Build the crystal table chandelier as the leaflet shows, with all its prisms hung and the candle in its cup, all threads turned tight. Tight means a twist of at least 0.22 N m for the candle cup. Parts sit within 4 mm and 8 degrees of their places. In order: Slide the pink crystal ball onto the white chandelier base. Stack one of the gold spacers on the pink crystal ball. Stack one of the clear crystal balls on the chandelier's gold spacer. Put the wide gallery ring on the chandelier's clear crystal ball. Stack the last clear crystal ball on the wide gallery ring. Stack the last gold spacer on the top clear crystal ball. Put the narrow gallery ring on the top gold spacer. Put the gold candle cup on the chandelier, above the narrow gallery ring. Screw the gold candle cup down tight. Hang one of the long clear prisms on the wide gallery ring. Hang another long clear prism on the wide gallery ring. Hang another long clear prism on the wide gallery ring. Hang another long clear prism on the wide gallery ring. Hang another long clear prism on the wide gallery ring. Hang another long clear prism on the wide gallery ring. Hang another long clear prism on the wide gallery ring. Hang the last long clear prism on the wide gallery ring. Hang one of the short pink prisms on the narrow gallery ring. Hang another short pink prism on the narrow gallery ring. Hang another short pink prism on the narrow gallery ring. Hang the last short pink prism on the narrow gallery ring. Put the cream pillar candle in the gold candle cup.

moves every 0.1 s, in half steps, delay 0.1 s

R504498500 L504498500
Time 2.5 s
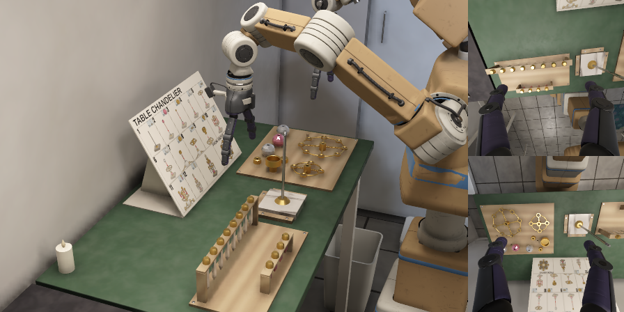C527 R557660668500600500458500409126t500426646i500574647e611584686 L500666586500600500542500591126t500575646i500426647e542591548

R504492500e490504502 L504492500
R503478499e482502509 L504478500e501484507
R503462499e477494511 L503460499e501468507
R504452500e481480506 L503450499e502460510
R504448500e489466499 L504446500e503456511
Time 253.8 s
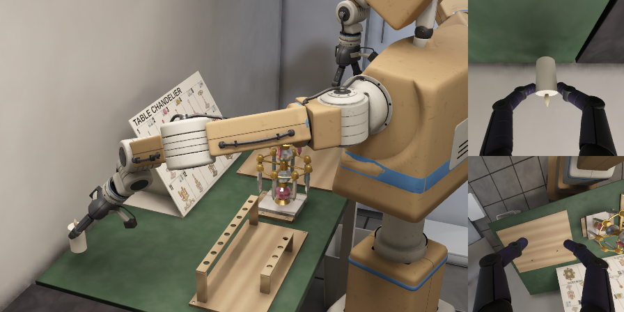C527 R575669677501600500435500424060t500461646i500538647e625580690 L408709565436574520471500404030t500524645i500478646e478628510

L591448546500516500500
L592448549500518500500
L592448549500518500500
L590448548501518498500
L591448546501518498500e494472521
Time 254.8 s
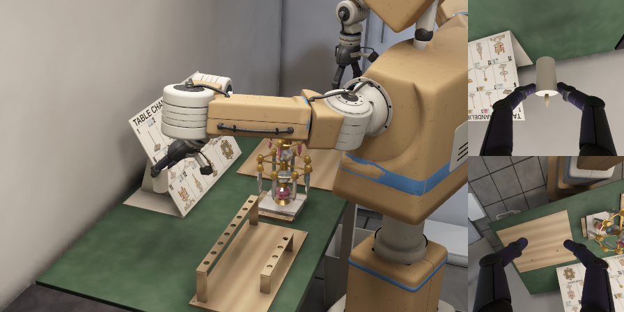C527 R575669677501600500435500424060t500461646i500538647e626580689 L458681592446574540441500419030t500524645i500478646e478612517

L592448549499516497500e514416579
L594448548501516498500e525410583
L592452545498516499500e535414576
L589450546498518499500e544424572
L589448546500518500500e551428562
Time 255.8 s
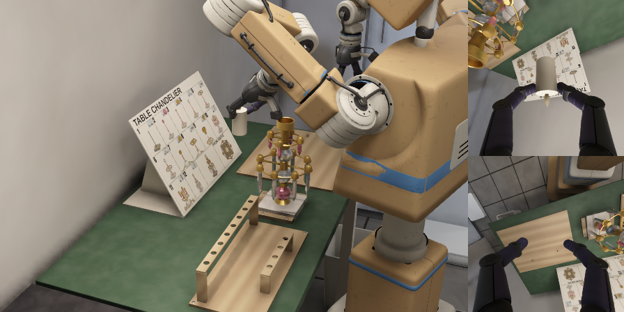C527 R575669678501600500435500424060t500461646i500538647e625580690 L505655618461574555419500442030t500524645i500478646e501573550

L593468547498518499500
L591482546501518498500
L585494544503518499500
L569502533503514499500
L544504520500510500500
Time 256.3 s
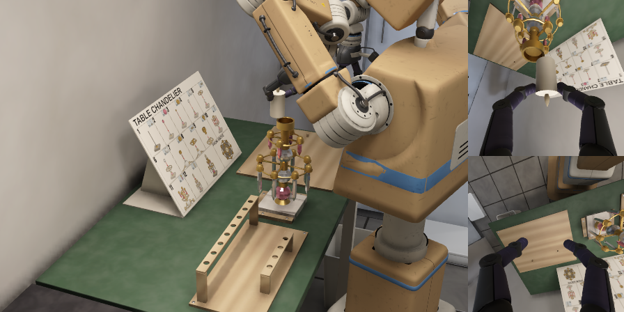C527 R575669678500600500435500424060t500461646i500538647e625580690 L527651630469574559411500454030t500524645i500478646e512570561

L521502506
hold
L500498496
hold
hold
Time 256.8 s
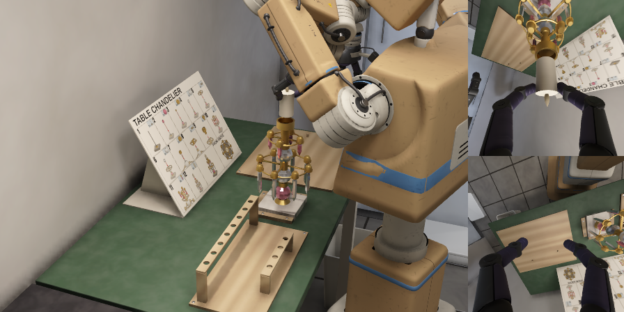C527 R575669678500600500435500424060t500461646i500538647e625580690 L531652632471575560410500457030t500524645i500478646e515570565

hold
L498498495
hold
L498498495
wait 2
L500506496
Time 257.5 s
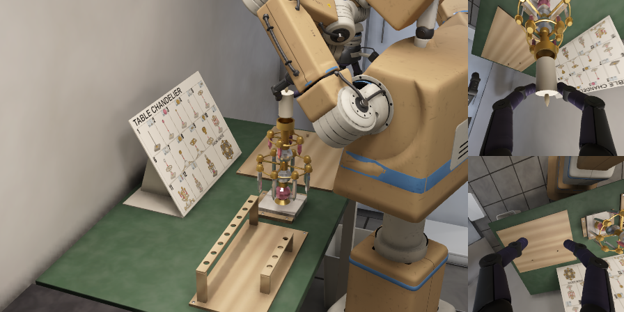C527 R575669678500600500435500424060t500461646i500538647e625580690 L530652632471575560410500457030t500524645i500478646e515570564

L501516494
L501520494
L500518496e502508510
L502518496
L502518496t500484495i500524491
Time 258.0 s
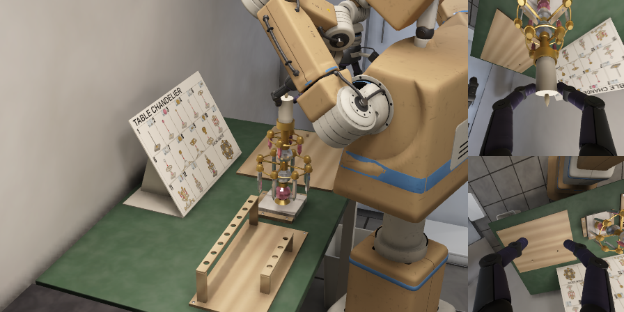C527 R575669678500600500435500424060t500461646i500538647e625580690 L530657632471575560410500457030t500524645i500478646e515572567

Lt500494499i500509498
L500502496t500501500i500499500
Lt500503500i500497500
Lt500505500i500495500
L502498496t500509500i500490500
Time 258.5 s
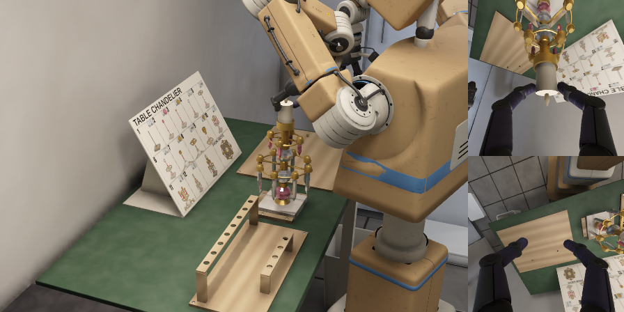C527 R575669678500600500435500424060t500461646i500538647e625580690 L530659632471575560410500457035t500527646i500475646e516574568

Lt500506500
Li500494500
hold
hold
L504482488
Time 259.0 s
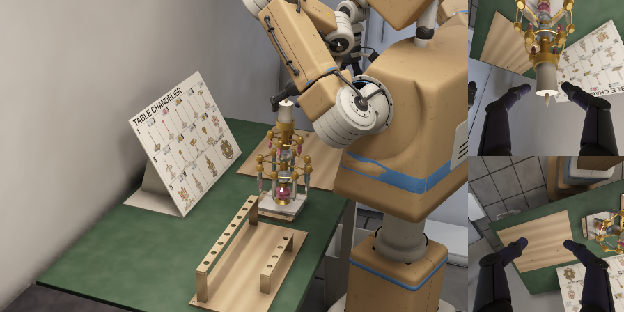C527 R575669678500600500435500424060t500461646i500538647e625580690 L530660632471575560410500457052t500534646i500466646e516574568

L508466480
L510452467
L507450461496500498500
L491464457488500494500
L473484452480500490500
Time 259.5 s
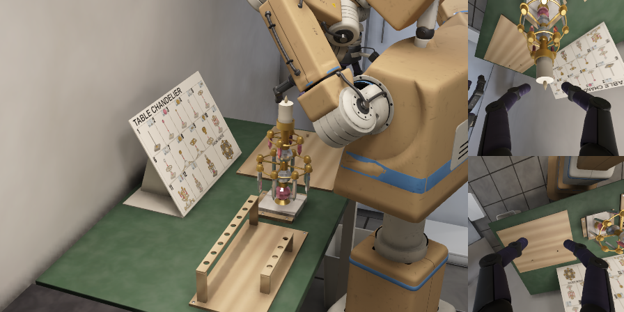C527 R576669678500600500435500424060t500461646i500538647e625580690 L532650625472576559410500457052t500534646i500466646e516568561

L454502445473500486500
L444508438467500485500e437520439
L442510434463500484500e445520440
L444512433463500484500e454522449
L446512434465500484500e465524459
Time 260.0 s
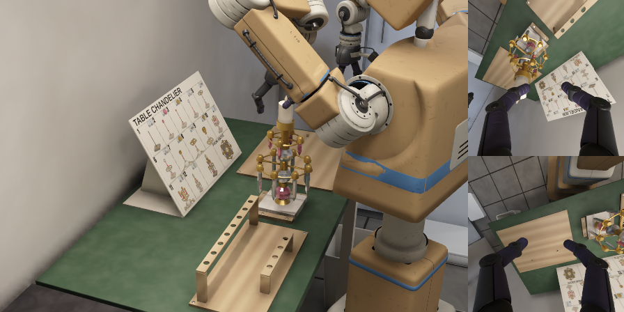C527 R575669678500600500435500424060t500461646i500538647e625580690 L518652607485593533410500457052t500534646i500466646e499572542

L443512435463500484500e473522468
L446510439465500484500e480516481
L449510442467500485500e494504490
L461508453473498491500e505494498
L475504469483498494500e507494504
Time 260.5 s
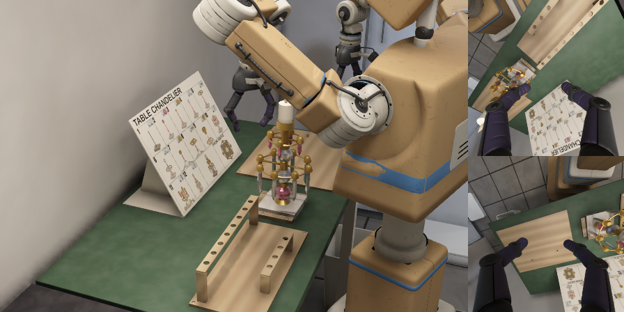C527 R575669678500600500435500424060t500461646i500538647e625580690 L505656592499600505410501457052t500534646i500466646e494575536

L489500486492500498500
hold
hold
hold
hold
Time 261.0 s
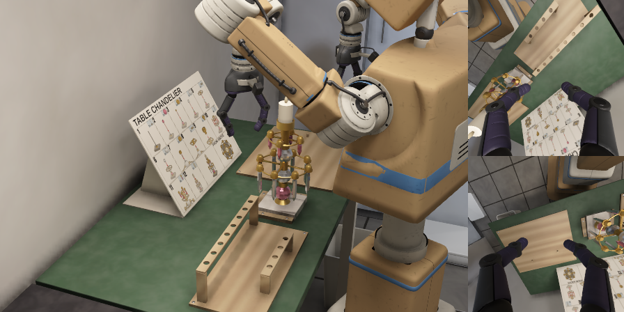C527 R575669678500600500435500424060t500461646i500538647e625580690 L503656589500600500410500457052t500534646i500466646e495574536

hold
L503498499
hold
hold
hold
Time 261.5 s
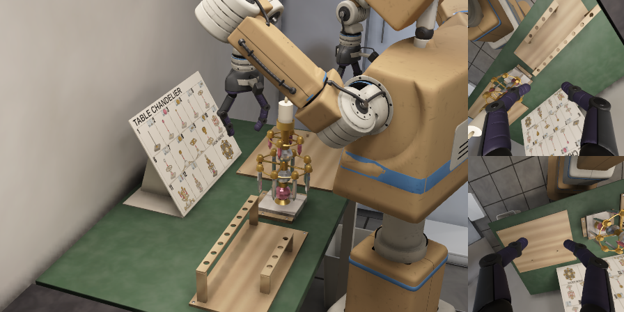C527 R575669678500600500435500424060t500461646i500538647e625580690 L503656590500600500410500457052t500534646i500466646e495574536

hold
hold
hold
hold
hold
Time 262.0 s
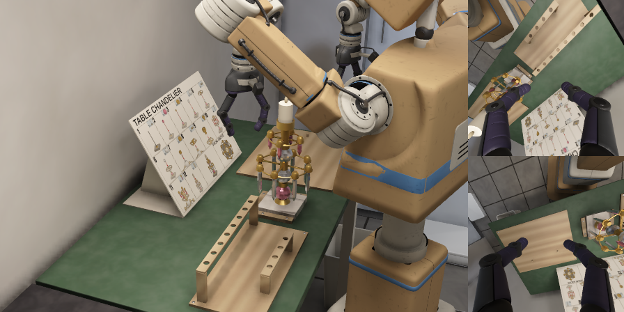C527 R575669678500600500435500424060t500461646i500538647e625580690 L503656590500600500410500457052t500534646i500466646e495574536

done
